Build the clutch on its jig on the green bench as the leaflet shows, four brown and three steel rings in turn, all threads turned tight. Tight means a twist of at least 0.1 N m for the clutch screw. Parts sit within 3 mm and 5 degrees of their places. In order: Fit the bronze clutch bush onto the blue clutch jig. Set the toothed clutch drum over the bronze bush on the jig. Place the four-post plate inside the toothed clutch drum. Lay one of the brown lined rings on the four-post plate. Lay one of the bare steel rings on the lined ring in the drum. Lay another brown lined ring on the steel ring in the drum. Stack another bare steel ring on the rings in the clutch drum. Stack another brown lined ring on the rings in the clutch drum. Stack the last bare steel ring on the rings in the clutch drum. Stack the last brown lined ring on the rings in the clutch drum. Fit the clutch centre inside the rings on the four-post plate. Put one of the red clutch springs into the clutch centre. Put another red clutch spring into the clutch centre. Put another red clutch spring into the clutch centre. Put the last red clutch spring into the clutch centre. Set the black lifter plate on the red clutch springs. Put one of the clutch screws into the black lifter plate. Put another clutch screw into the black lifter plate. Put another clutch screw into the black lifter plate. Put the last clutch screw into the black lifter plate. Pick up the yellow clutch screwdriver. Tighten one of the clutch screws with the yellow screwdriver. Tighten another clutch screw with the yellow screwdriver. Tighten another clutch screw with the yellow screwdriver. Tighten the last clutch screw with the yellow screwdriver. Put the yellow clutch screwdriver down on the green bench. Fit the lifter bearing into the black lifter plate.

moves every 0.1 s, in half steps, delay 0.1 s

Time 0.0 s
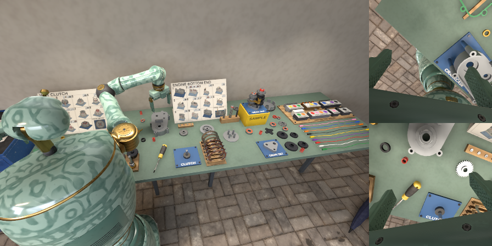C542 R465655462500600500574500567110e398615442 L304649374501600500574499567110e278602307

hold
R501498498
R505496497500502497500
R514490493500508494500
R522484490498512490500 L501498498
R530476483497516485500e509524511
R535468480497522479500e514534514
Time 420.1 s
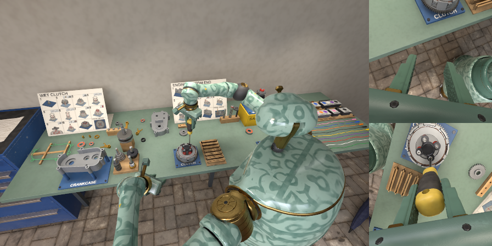C542 R510654415501600501434500575032e575615442 L474673353529573561590500457042e476632248

R500502497499616502500
R500494497500574500500
R501484498500522500500
R503482500500458500500
R503488503500410500500
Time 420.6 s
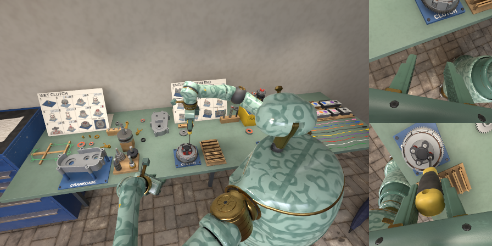C542 R510653415502600500504500600032e573619442 L474673353529573561590500457042e476632248

R500492503498388499500
R500492503501384498500
R500492500501384498500
R500492500501384498500e508482499
R499492502500384500500
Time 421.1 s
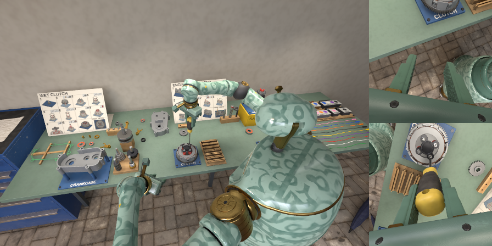C542 R510651415501600501422500563032e575611441 L474673353529573561590500457042e476632248

R497494503500382500500
R499494502501382498500
R498492499501382498500
R498492499500384500500
R498492499500384500500
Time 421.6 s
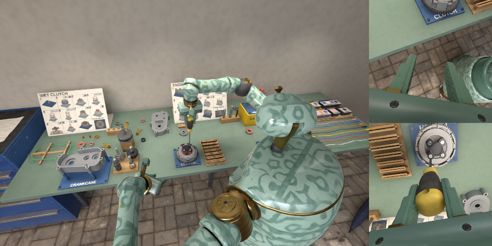C542 R509649415500600502407501463032e577606440 L474673353529573561590500457042e476632248

R500494500500382500500
R500492497501382498500
R500492497501382498500e501490496
R500492497500392500500
R501496498500430500500
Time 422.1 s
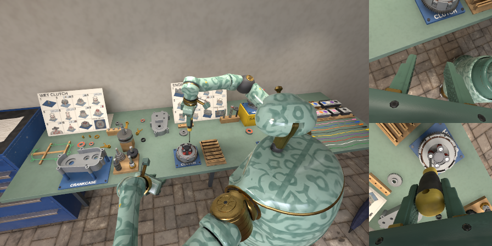C542 R509648415499600501485500401032e578602439 L474673353529573561590500457042e476632248

R500498500500472500500
hold
R501498498500500500500
R501502498
R501516498500504500500
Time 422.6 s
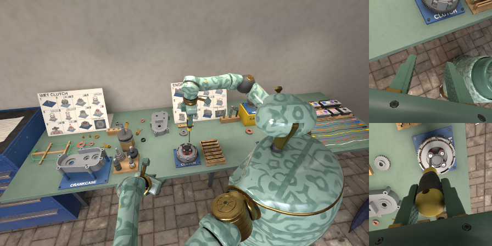C542 R509647415499600500517500401032e578601439 L474673353529573561590500457042e476632248

R500530500500506500500
R500534500
R500526500502510501500
R502514501500548500500
R502504501499592502500
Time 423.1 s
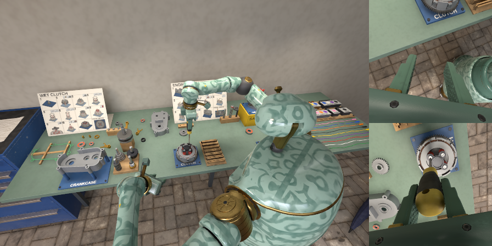C542 R509654415499600500512500401032e578605441 L474673353529573561590500457042e476632248

R502502501499616502500
R503502503499620502500
R503502503499620502500
R503502500499622502500e495522503
R503502500499622502500
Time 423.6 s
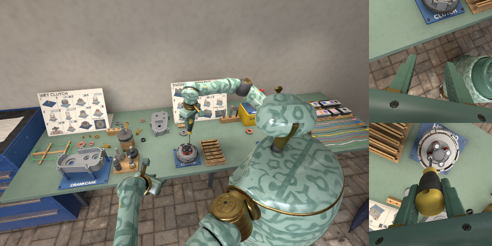C542 R509654415499600501427500432032e577608441 L474673353529573561590500457042e476632248

R503504500499622502500
R503504500499622502500
R503504497499620502500
R503504497499620502500
R503504497499614502500
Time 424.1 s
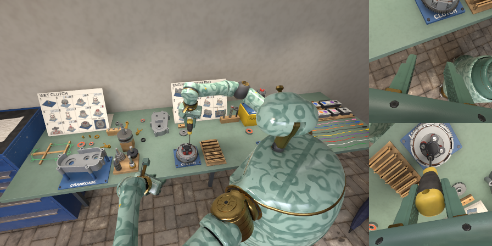C542 R510654415501600502405500533032e576612442 L474673353529573561590500457042e476631248

R501504498499574502500
R500504500499532502500
R500498500500498500500
hold
hold
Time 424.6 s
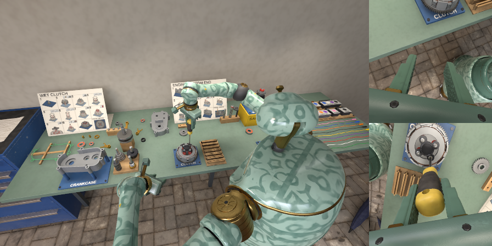C542 R510654415501600501434500575032e575615442 L475673353529573561590500457042e476631248

hold
hold
R502500501500470500500 L507482514505500497508
R502500501501446498500 L512462529512500495500
R502498501501456498500 L518438550521500491500
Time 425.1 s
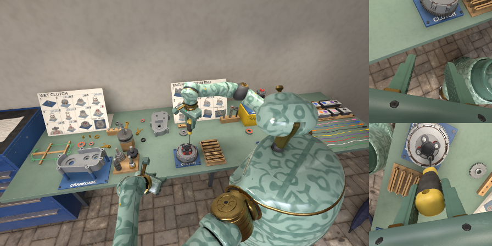C542 R510654415501600501423500564032e575614442 L475671354530571563590500457050e476632249

R501498498500484500500 L525422563529500488500
R503498500498504499500 L527412570531500485500
R504498498498510499500 L527414567530500486500
R504492498 L522430552523500491500
R501482496 L516454534516500493500
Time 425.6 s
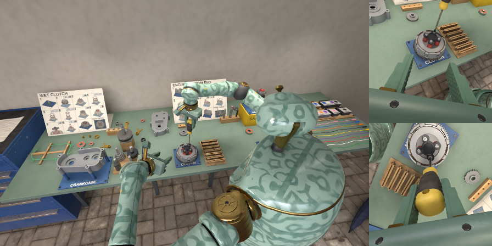C542 R510654415500600502418499558032e576613442 L481651370537551578590500457050e471635256

R495470491497500500500 L508476515
R484464479492496506500
R460468448480488515500
R438478419469480521500
R426482401464476524500
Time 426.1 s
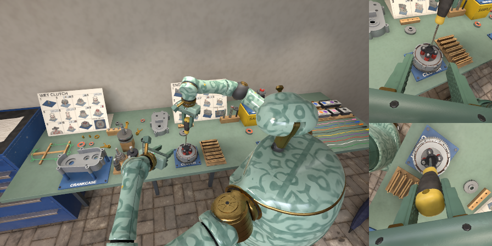C542 R504647408495599491415500553032e573611439 L483646374538546580590500457050e469636259

R429482404461478525500
R445484425468482520500
R463490451478488513500
R481494473489494507500
hold
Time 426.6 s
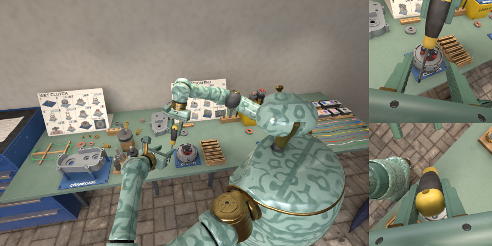C542 R490643389483592464408499539032e563619431 L482646373538546580590500457050e469636259

hold
hold
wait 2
L507506519502498501500
L515514541
L519520555502500501500
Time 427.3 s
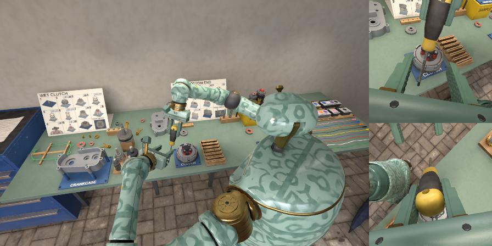C542 R490643388483592464408499539032e563620431 L483647375538546580591500458050e469637260

L517520554503500503500
L518518544
R501498498499500502500 L515516531
L509508518500498500500
L505504507500498500460
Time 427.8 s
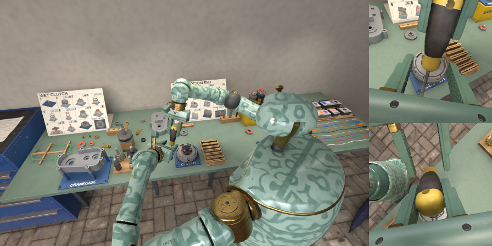C542 R490643388483591463408498539032e563620431 L487652387537545581590502457050e464642271

L503498500500500500460
L501498498500500500464
hold
hold
hold
R501498498500500500514
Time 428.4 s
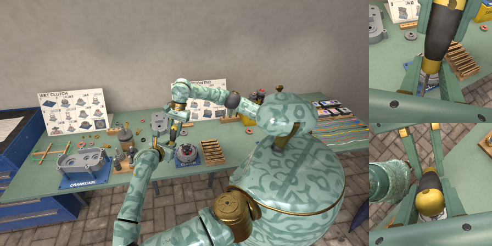C542 R490643388482591463408498539032e563620431 L488653388537545581591502458026e464643272

hold
hold
R503500500
R503498500
R503486505
R507468511
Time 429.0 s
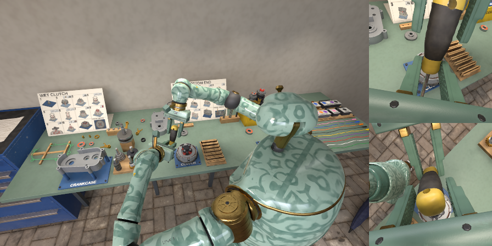C542 R490643388483591463408498539046e563620431 L488652388537545581591502458026e464643272

R511452517
R513442522
R510450519
R511466515 L499502502497500500500
R523494516 L490518512486498504500e491490526
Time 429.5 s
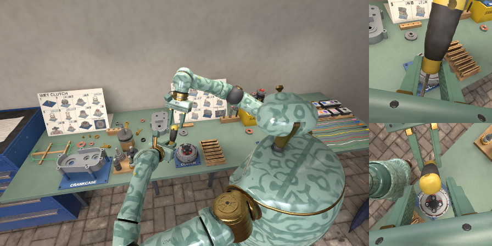C542 R492632393482591463408498539046e565612431 L488652388537545581591502458026e464643272

R541518526e528530542 L480536530471494510500
R566542545 L469554547455492517500
R584554558 L460568557441490521500
R598562564 L454572564435488524500
R601562564 L454572561435488524500
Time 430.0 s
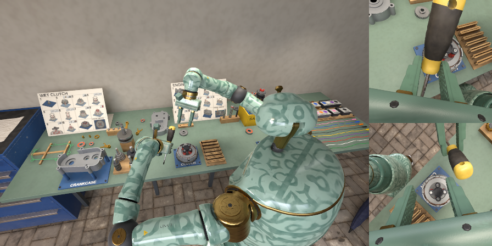C542 R504638402482591463408498540046e576620444 L481664396528571565592498462026e460640290

R602564562 L454572558435488524500
R602564562500498497500 L454572558437488522500
R602564565 L458580553439488522500
R602564565 L464592546446490520500
R602564565 L478604529467494514500
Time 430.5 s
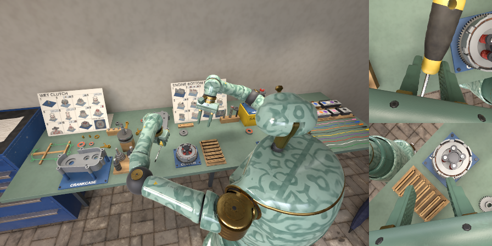C542 R530654419482591463408498539046e603634458 L470684412507598516596498473026e466632330

R602562562 L490606512485496508500
R599560560 L497590500
R593558557 L501564498500500500500
R574546546 L503534500
R550530531
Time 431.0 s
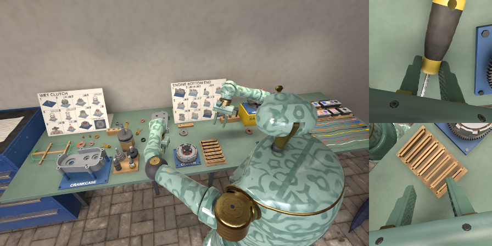C542 R555670435482591463408498539046e634641459 L466707416500600500597500476026e476642344

R525514513
hold
hold
hold
hold
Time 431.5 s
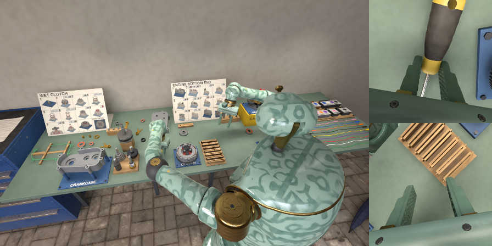C542 R561674439483591463408498539046e642641458 L467708416500600501597500476026e476643344

L500498497497500500500
L500502494491498498500
L499506492487498497500
L499508492488498495500
L501508493490498497500
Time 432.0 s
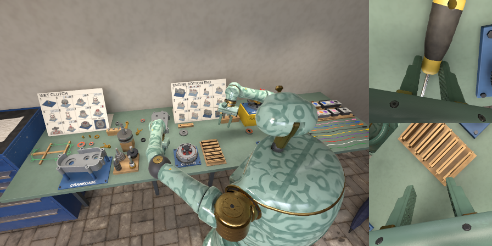C542 R561674439483591463408498539046e642641458 L466709415502600494597497477026e478643347

L501510496
L501512498
L501510498
L501508498
L500506500
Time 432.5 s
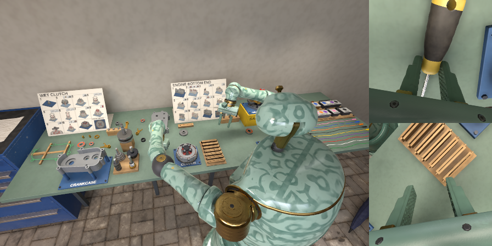C542 R561674439483591463408498539046e642641458 L466712414503600491597495478026e481645350

hold
L500500500
hold
hold
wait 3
R513484500500504500500 L500500500500500500518
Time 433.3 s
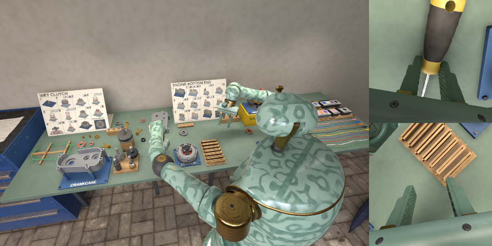C542 R561674439483591463408498539046e642641458 L466713414503600491597495478026e481645350

R530472502503508500500 L500496500
R566478509505520497500 L500478500
R603492514507530495500 L501452498
R626498515507536495500 L501422490502498501500
R632498514508538494500 L498404477502494501500
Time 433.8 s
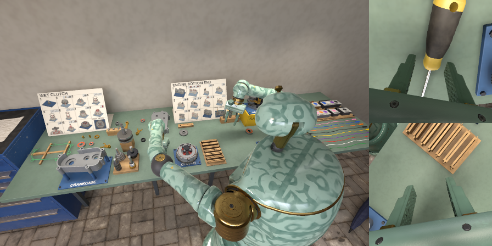C542 R574671441480593468414498551046e656637453 L466708414503600491597495478044e480643349

R632498514509538492500 L492414444500486500500
R631500516508538491500 L488438409498478499500
R629500520505538491500e591440383 L487460385498472499500
R629498527505538491500e568452388 L487472379500470497500
R628500540506540490500e551458396 L488476378498470499500
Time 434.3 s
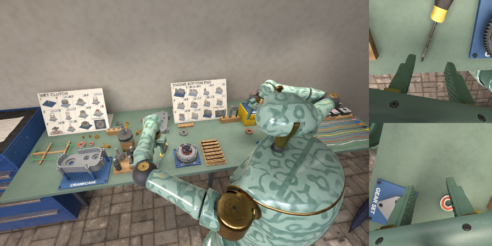C542 R607671446477596482436499577046e687620427 L464690398503600492600496492044e466632330

R625500547505540488500e534466416 L490476379498470499500
R621500555505540488500e519472437 L488476378498470499500
R621500565505542488500e510480457 L487476376498470499500
R616500574503542487500e501486483 L488478378498470499500
R608500580503540487500e495490506 L488476380498470499500
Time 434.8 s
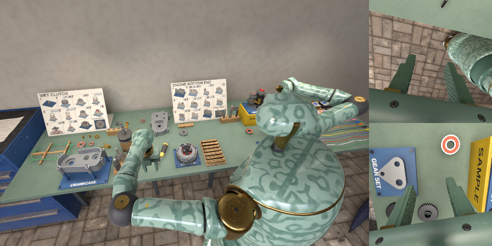C542 R639671459481598494468499595046e696612406 L461684367506600494598496518044e459627298

R601500588503538487500e489492525 L487476379497470497500
R596500594500538487500e484500544 L487478379497470497500
R594500600500540487500 L487478382498470499500
R590502602500540487500 L489480392498474499500
R588502600500538487500 L493484415498480499500
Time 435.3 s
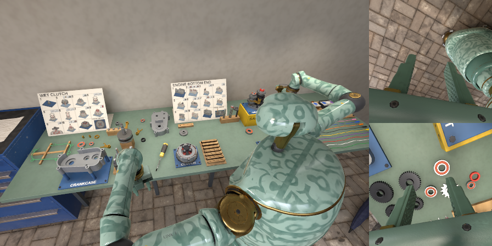C542 R665671482491600500502500600046e693611413 L457677336508600495590495544044e465626267

R585512601499536489500 L495490441498486499500
R574544586498532490500 L496494471498492499500
R557580566499526492500
R532606540500516494500
R511614517
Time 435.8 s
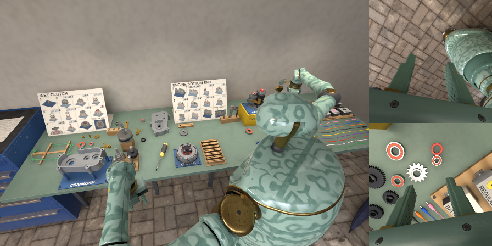C542 R684679504499600500532501595046e683618431 L456675324509600496585494553044e471627256

R502594504
R499564502
R499532502
hold
R500502500
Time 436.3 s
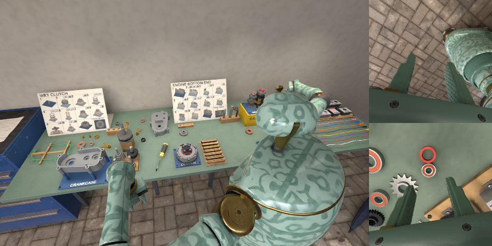C542 R686699506499600500534500594046e680626436 L456675324509599496585495553044e471627256

hold
R501504498
R498518499
R494538500
R493552502501500498500
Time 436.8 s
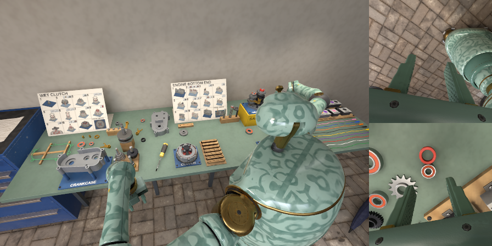C542 R686701506500600500534500594046e680626436 L456675324509599496585495553044e471627256

R494556500
R497548500
R497534500
R500518500
R500504500500498500460
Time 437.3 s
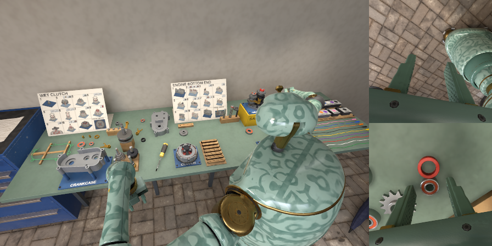C542 R684713506500600500535500594046e677631439 L456675324509599496585495553044e471627256

R500498500500498500460
R500498500500500500472
hold
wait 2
R498496499
R500476497
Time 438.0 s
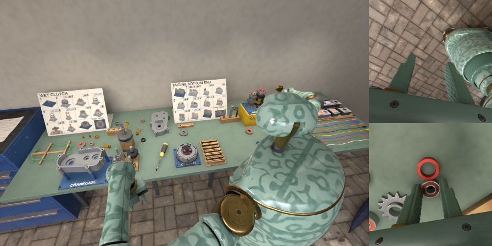C542 R685714507500600500534500594026e677631439 L456675324509599496585495553044e471627256

R500450497
R501416498
R500390497
R498376496e519468477
R494372495e514472480
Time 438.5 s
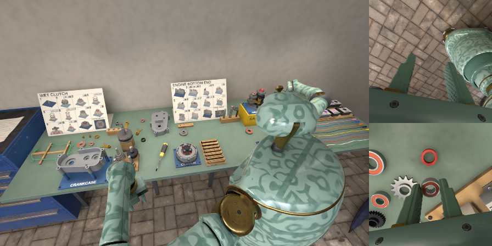C542 R684695506501600500534499594026e680625436 L456675324509599496585495553044e471627256

R484376484499494502500e514468478
R470384470499486502500
R444408448499474502500
R426436430499466502500
R413466417499462502500
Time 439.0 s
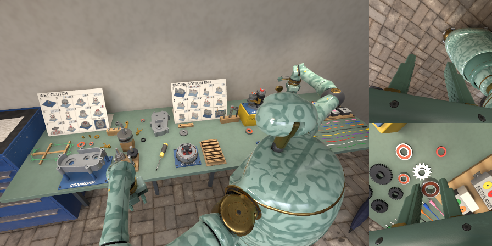C542 R676667499501600501521499598026e685615427 L456675324509599496585495553044e471627256

R407488411499458502500e527482447
R404500412497456500500e522494458
R399502415497456500500
R395504420497456500500
R389504427497454503500
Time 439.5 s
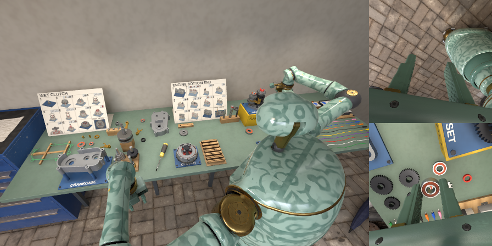C542 R652664477501600501484499599026e691609415 L456675324509599496585495553044e471627256

R384502436497452503500
R379502445499452502500e480528551
R374502457499454502500
R371500467497454500500
R369502476497452500500
